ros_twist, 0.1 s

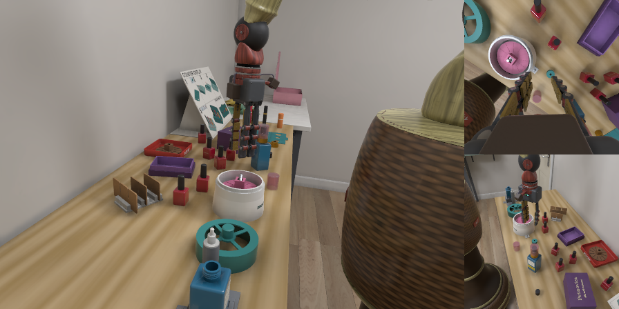R 489 8 132, 0 1 -100, 91 -41 0, 46. Base. Camera 94 646 382, 52 -78 -34, -82 -57 7

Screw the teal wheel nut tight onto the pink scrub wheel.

twist: {linear: {x: 0.048, y: -0.075, z: -0.187}, angular: {x: 0.01, y: -0.03, z: 1.31}}
gripper: {position: 0.046}
cmd_vel: {linear: {x: 0.000, y: 0.000}, angular: {z: 0.00}}
